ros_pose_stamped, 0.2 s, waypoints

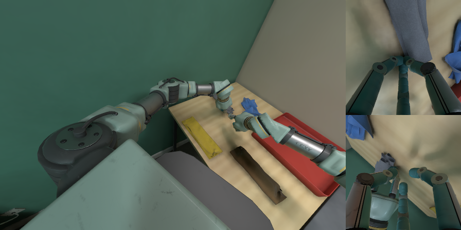R 611 30 69, 57 36 -74, -79 49 -37, 25, tips 0 -21 147, 18 10 147, -17 10 147. L 697 118 19, 41 -15 -90, 86 -28 44, 0, tips 0 6 149, 6 -3 149, -5 -3 149. Base. Camera 86 49 591, 49 41 -77, 64 -77 0
right_pose: {position: {x: 0.6107, y: 0.0304, z: 0.0694}, orientation: {x: -0.504, y: 0.785, z: -0.004, w: 0.361}}
right_gripper: {position: 0.0252}
right_thumb: {thumb_x: 0.0000, thumb_y: -0.0209, thumb_z: 0.1467}
right_index: {index_x: 0.0182, index_y: 0.0102, index_z: 0.1467}
right_middle: {middle_x: -0.0175, middle_y: 0.0099, middle_z: 0.1466}
left_pose: {position: {x: 0.6972, y: 0.1182, z: 0.0187}, orientation: {x: 0.789, y: 0.572, z: 0.124, w: 0.187}}
left_gripper: {position: 0.0000}
left_thumb: {thumb_x: 0.0000, thumb_y: 0.0064, thumb_z: 0.1487}
left_index: {index_x: 0.0061, index_y: -0.0033, index_z: 0.1488}
left_middle: {middle_x: -0.0052, middle_y: -0.0030, middle_z: 0.1492}
base: {forward: 0.0000, left: 0.0000, turn_left: 0.000}

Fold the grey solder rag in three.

right_pose: {position: {x: 0.6108, y: 0.0304, z: 0.0692}, orientation: {x: -0.504, y: 0.785, z: -0.004, w: 0.360}}
right_gripper: {position: 0.0255}
right_thumb: {thumb_x: 0.0000, thumb_y: -0.0207, thumb_z: 0.1466}
right_index: {index_x: 0.0179, index_y: 0.0108, index_z: 0.1466}
right_middle: {middle_x: -0.0174, middle_y: 0.0098, middle_z: 0.1467}
left_pose: {position: {x: 0.6968, y: 0.1193, z: 0.0229}, orientation: {x: 0.789, y: 0.572, z: 0.124, w: 0.186}}
left_gripper: {position: 0.0013}
left_thumb: {thumb_x: 0.0000, thumb_y: -0.0026, thumb_z: 0.1427}
left_index: {index_x: -0.0059, index_y: 0.0037, index_z: 0.1408}
left_middle: {middle_x: 0.0068, middle_y: 0.0040, middle_z: 0.1402}
